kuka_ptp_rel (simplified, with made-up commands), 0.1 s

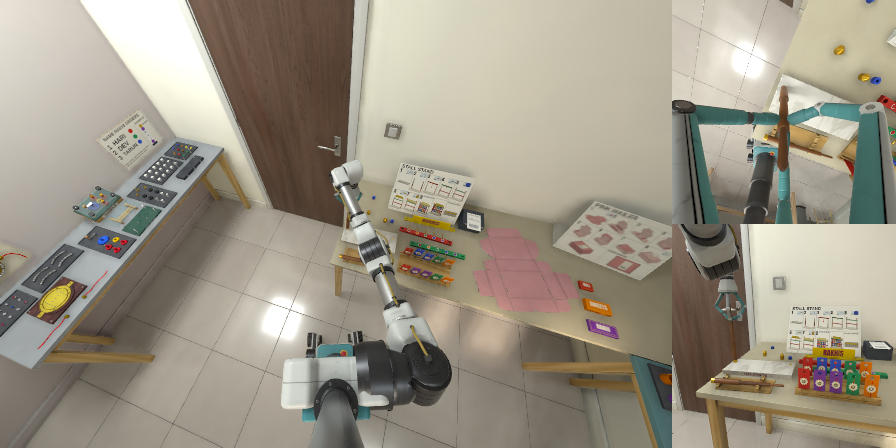R joints 66 -5 -26 41 22 -104 136, 743 -96 213, 0 1 -100, -41 -91 0, 10, tips 0 -12 166, 10 6 166, -9 6 166. Torso joints 467. Base. Camera 50 -6 1198, 53 -1 -85, -3 -100 0

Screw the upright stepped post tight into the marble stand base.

PTP_REL {A1 0.17, A2 -0.06, A3 -0.32, A4 -0.22, A5 -0.04, A6 -0.10, A7 -0.79}
GRIP(9.4)
SET_thumb({thumb_x 0.0, thumb_y -2.3, thumb_z 1.0})
SET_index({index_x 2.9, index_y 0.9, index_z 1.0})
SET_middle({middle_x -3.0, middle_y 0.9, middle_z 0.9})
